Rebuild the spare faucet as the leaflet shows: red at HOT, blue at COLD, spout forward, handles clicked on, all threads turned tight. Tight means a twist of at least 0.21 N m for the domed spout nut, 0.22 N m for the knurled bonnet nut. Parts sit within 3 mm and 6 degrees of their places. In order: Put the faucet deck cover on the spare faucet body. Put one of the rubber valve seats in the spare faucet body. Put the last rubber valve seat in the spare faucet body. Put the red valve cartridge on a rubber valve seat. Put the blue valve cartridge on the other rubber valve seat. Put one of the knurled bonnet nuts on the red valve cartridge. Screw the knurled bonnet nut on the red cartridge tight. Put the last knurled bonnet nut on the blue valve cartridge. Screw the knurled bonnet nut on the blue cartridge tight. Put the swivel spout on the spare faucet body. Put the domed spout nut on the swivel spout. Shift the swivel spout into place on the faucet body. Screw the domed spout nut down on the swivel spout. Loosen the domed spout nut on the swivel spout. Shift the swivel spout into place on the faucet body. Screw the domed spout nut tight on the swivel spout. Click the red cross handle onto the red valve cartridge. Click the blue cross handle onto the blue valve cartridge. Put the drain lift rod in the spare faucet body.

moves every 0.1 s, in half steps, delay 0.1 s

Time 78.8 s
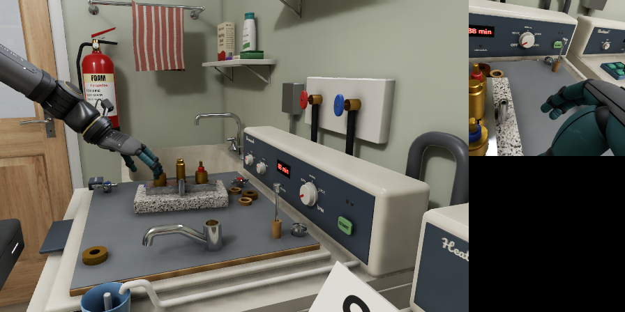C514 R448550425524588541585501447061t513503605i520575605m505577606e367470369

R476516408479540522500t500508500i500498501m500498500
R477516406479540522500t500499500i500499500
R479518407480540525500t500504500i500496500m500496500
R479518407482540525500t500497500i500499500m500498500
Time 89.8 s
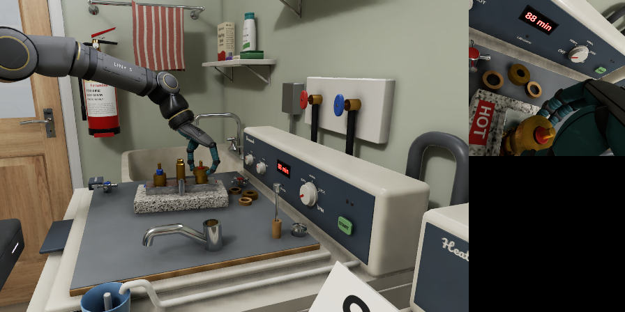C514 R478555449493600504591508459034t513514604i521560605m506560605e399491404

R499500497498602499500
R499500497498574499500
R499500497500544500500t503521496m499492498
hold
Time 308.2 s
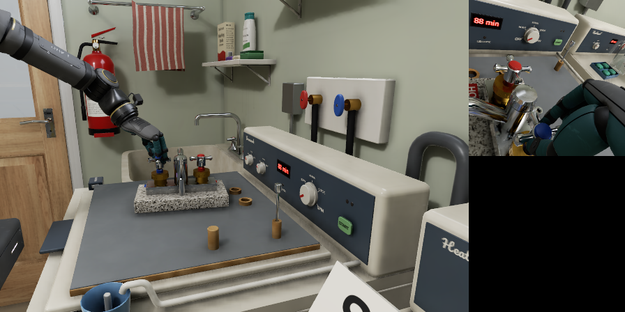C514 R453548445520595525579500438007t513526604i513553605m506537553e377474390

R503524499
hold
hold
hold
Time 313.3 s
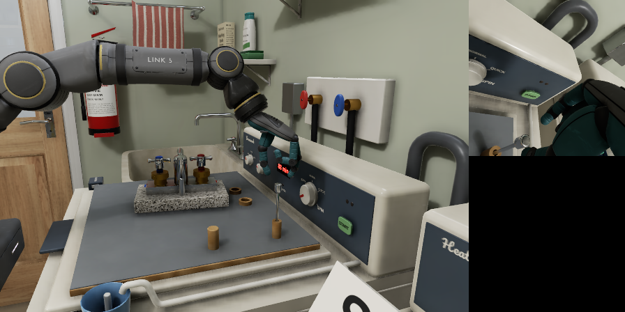C514 R520542402500600500595500468020t513517604i513561605m506536562e418501387

R498516499
R498534499
R498542499
R500540500
R500528500
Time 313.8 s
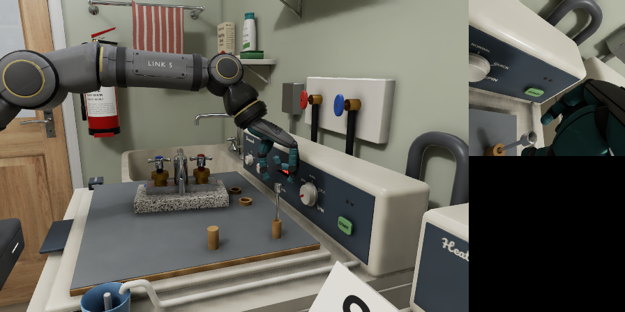C514 R520546402500600500595500468020t513517604i513561605m506536562e418500388

hold
hold
hold
hold
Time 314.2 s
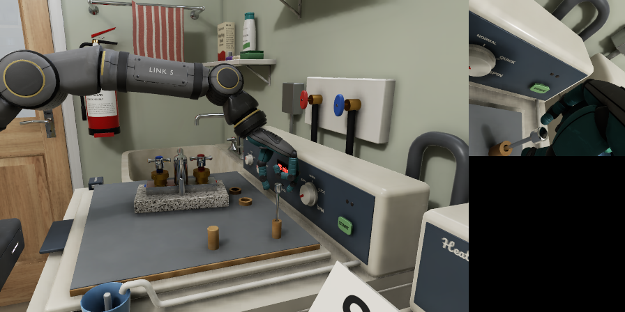C514 R520550402500600500595500468020t513517604i513561605m506536562e418500388

Rt500503500i500498500
Rt500505500i500496500
R499498497i500496500
Rt500504500i500496500
Rt500504500i500496500
Rt500504500i500496500
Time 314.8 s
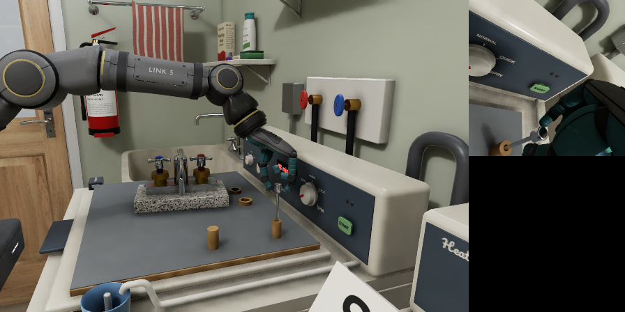C514 R520550402500600500595500468013t513521604i513557605m506536562e418500388

Rt500504500i500496500
Rt499504500i500496500
Rt499504500i500496500
Rt499504500i500495500
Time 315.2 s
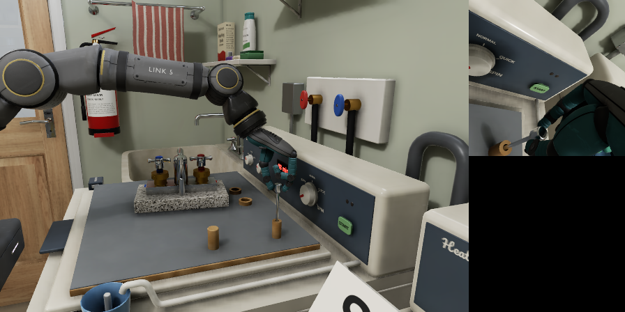C514 R520550402500600500595500468006t513526604i513553605m506536562e418500388

Rt500501500i500498500
Rt501505498i501495498m500500499
Rt502510496i502490496m500500498
Rt501514495i502488495m500500497
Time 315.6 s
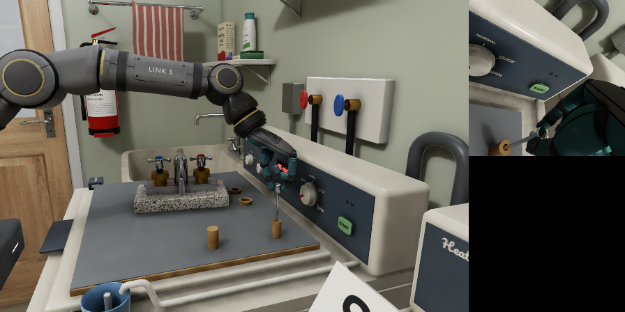C514 R520550402500600500595500468004t513527605i513551606m506536562e418500388

R500496500t501513496
R500484500m500500497
R500468500
R501448498m500500497
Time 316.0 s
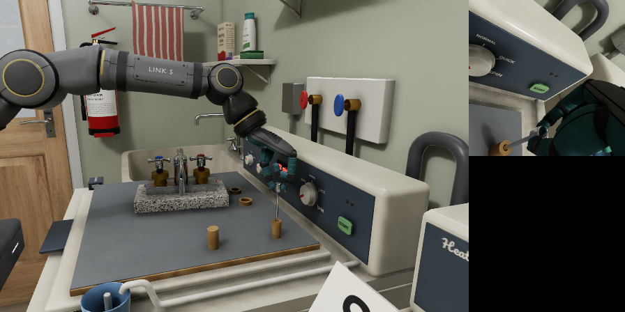C514 R520549402500600500595500468002t513529604i513550605m506536559e418500388

R496432501
R475424516
R451422535500498500500m500500497
R425430553
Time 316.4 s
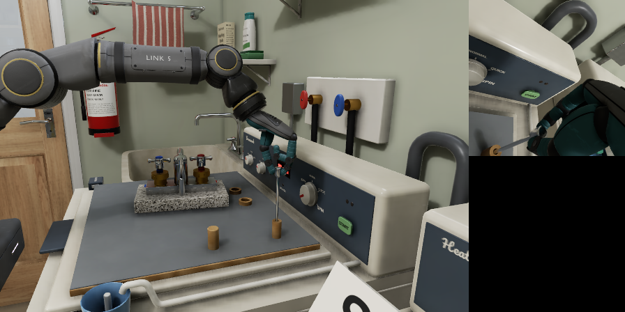C514 R519540402500600500595500468002t513529604i513550605m506536557e417499388

R406438564500498500500
R395448570500498500500
R390454575m500501499
R387462576499498502500
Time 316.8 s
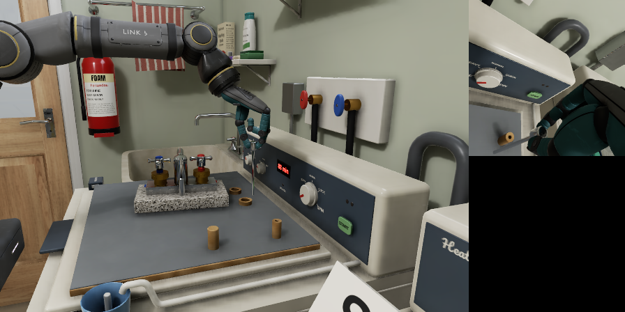C514 R506530412500600500595499469002t513529604i513550605m506536554e406488390

R386466578
R390472575499498502500
R395478572
R404486565499498502500
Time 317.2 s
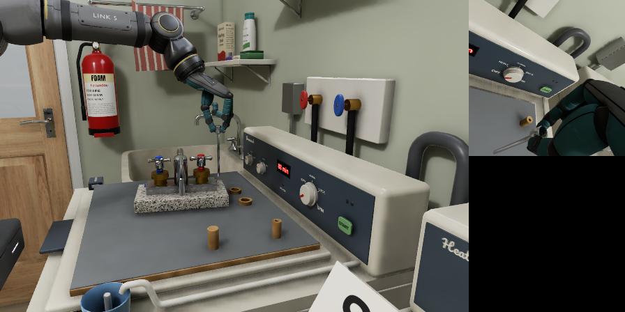C514 R488524424500600499595500470003t513529604i513550605m506537553e393480391

R417496557
R440512542
R461524526502498501500
R480524514
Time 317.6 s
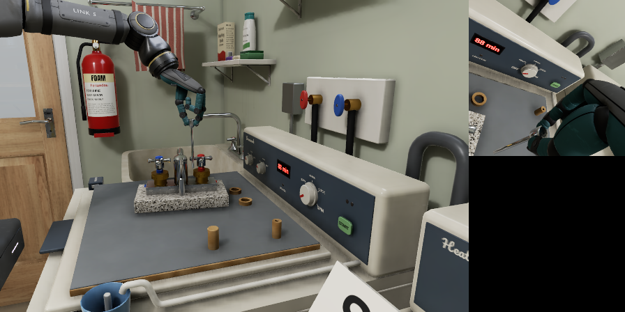C514 R474523433500600499596500471003t513529604i513550605m506537553e386477390

hold
R497506501
R501502498499500502500
hold
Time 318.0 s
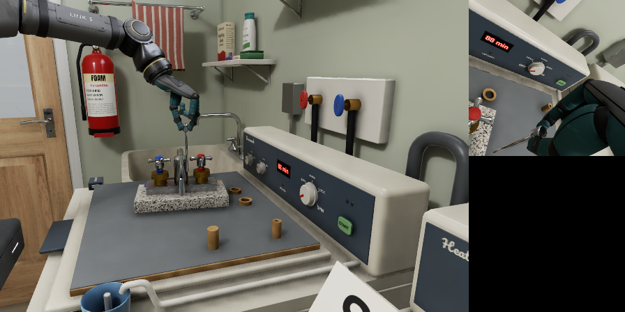C514 R471526435500600500596500472003t513529604i513550605m506537553e385476390

hold
R501500498500500500500
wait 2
R494502504
R486504510
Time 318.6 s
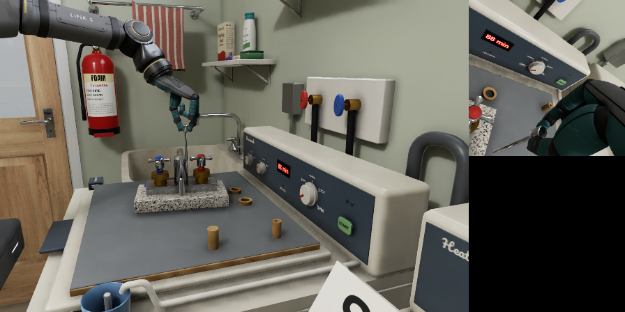C514 R471526435500600500596500472003t513529604i513550605m506537553e385476390

R480506514
R478508513
R484510509
R492514505
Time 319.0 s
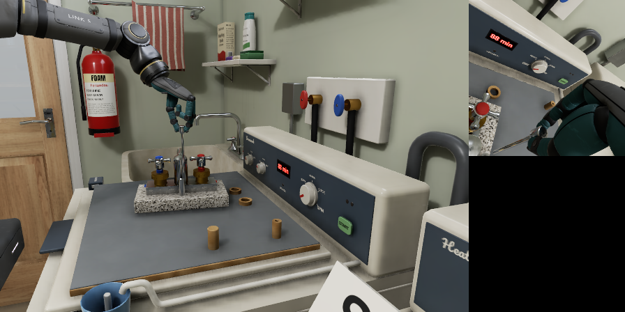C514 R468527437500600500596500472003t513529604i513550605m506537553e384476390

R497516501
R500516500
R501516498
R501516498
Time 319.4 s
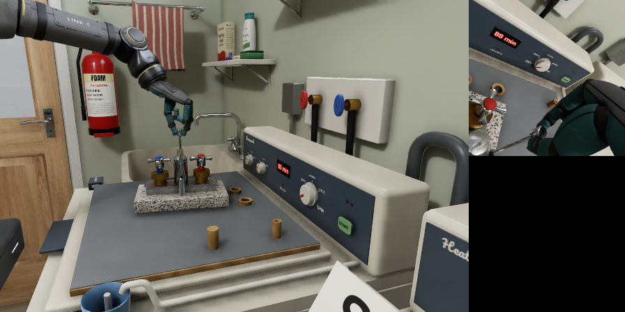C514 R467530438500600500596500472003t513529604i513550605m506537553e383476390

R501516498
R501514498
hold
Rt503512496
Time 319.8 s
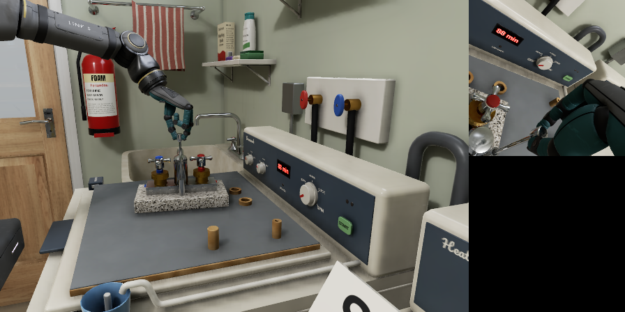C514 R467532438500600499596500472003t513529604i513550605m506537553e383476390

hold
hold
R501504498
R500508500
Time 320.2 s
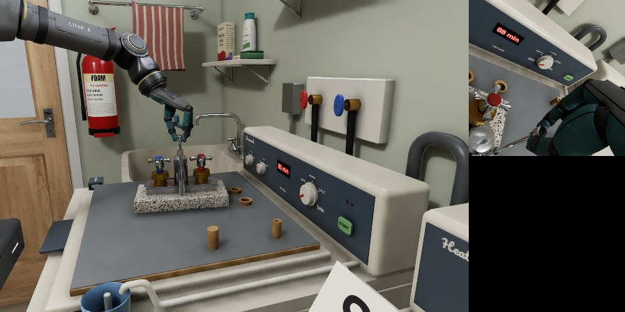C514 R467533438500600500596500472003t514529604i513550605m506537553e383476390

R500516500
R500524500
R501528498
R501530498
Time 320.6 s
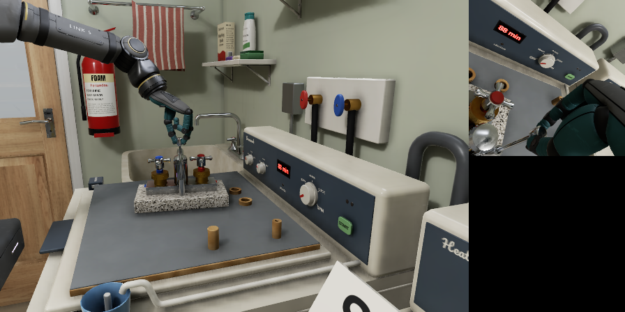C514 R467535438500600500596500472003t514529604i513550605m506537553e384476391

R501528498
R503526499t500513496
R503520499
R503514499
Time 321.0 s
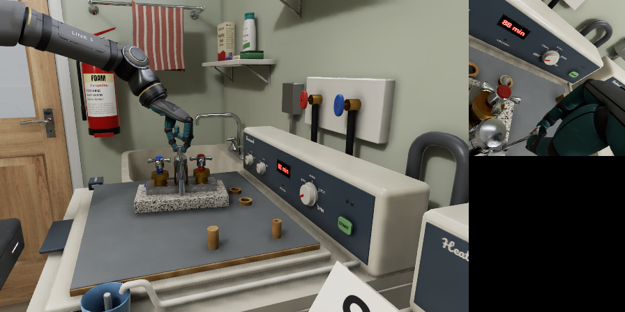C514 R467540438500600499596500472003t514529604i513550605m506537553e384476391

R501508498
hold
hold
hold
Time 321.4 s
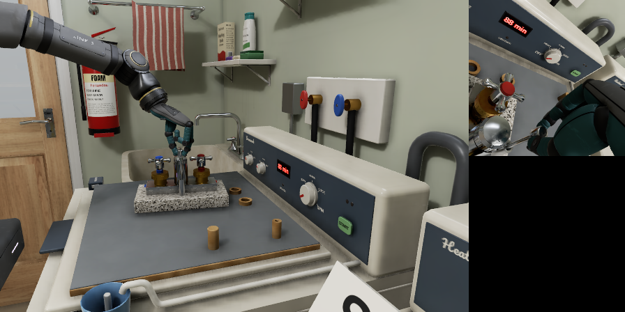C514 R467542438500600500596500472002t513529604i513550605m506537553e384477392

hold
Rt501506498i501494498
Rt501500500i500499500
Rt500499500i500501500
Rt500499500i500502500
Rt500498500i500502500
Rt500497500i500503500
Rt500491500i500509500m500500502
Ri500508500m500499506
Rm500499506
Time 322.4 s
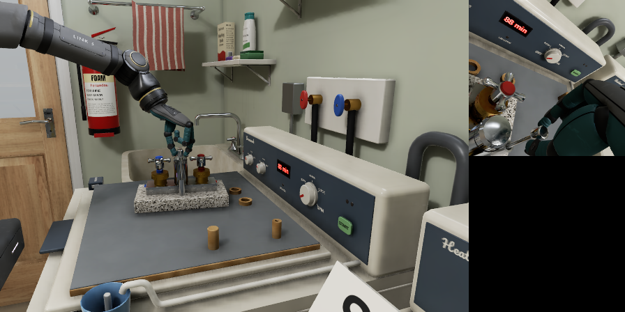C514 R467542438500600500596500472010t513524604i513555605m506537554e384477392

Rt500497500m499500506
hold
Rm500500503
R503498499
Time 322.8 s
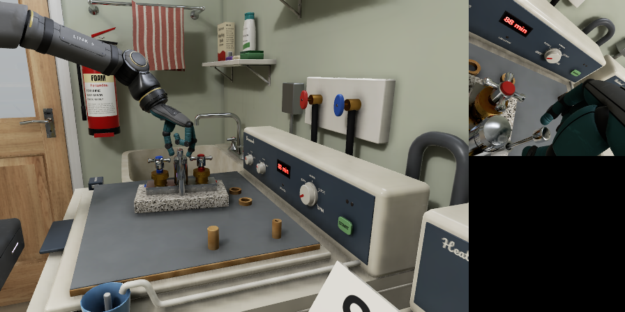C514 R467542438500600500596500472019t513518604i513561605m505537561e384477392

Rm500500501
R501496498
R501496498
R501490498
R501482498
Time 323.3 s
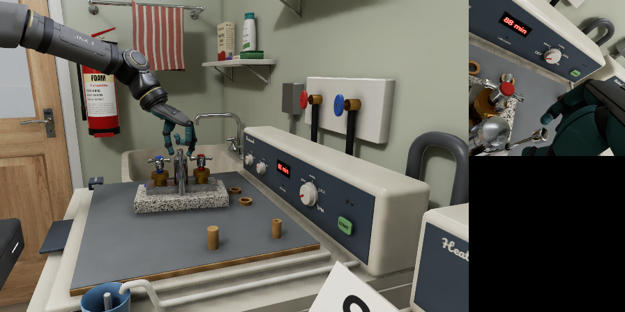C514 R467541438500600499596500472019t513517604i513561605m505536562e384477392

R499468496504500499500
R493456491510500497500
R481448482515500495500
R462448471522500493500
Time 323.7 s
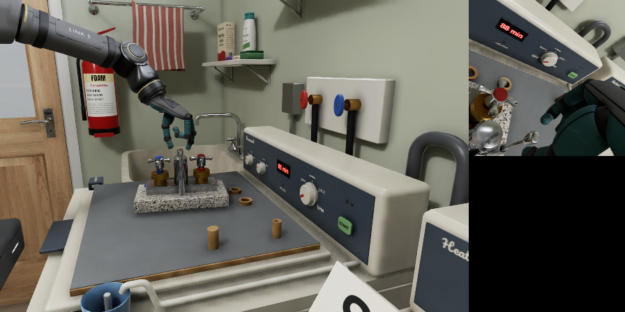C514 R466536437500600502596500472019t513517604i513561605m505536562e383476390

R448452462526500493500
R440460455528500493500
R441468457526500493500
R448478462522500493500
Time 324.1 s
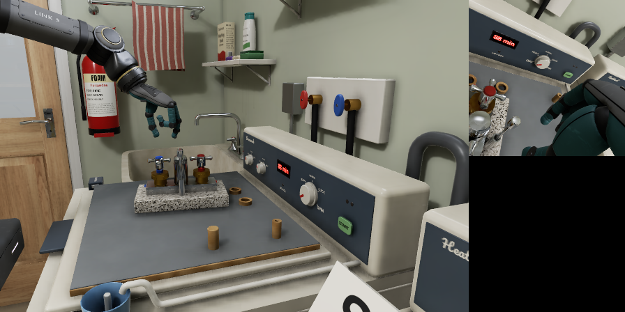C514 R459529432505599516596500472019t513517604i513561605m505536562e375471379

R462486471517500495500
R477492481
hold
hold
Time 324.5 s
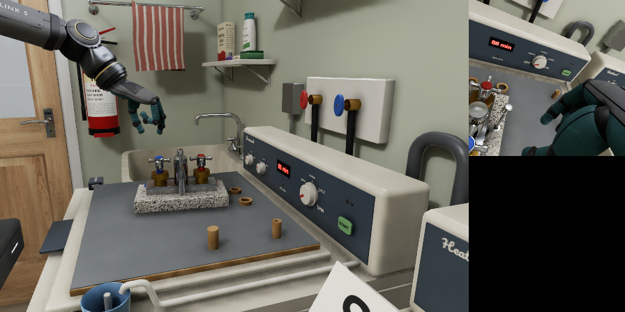C514 R453527428507597525596500472019t513517604i513561605m505536562e367470368

hold
hold
hold
hold
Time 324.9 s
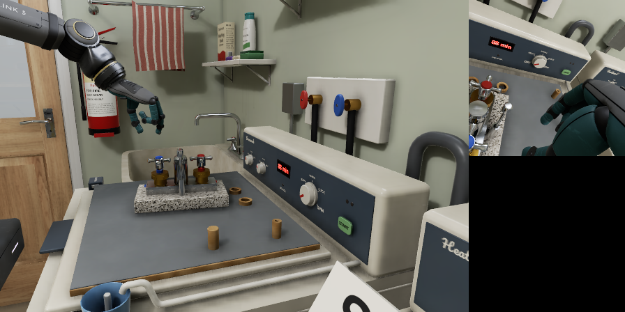C514 R452526428507597525596500472019t513517604i513561605m505536562e366470368

R503500499
hold
hold
R503500499
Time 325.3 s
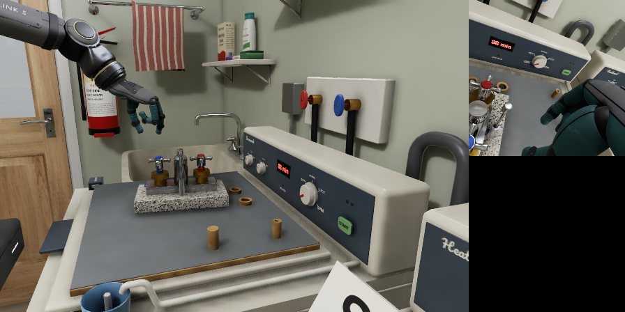C514 R452526428507597525596500472019t513517604i513561605m505536562e366470368

done
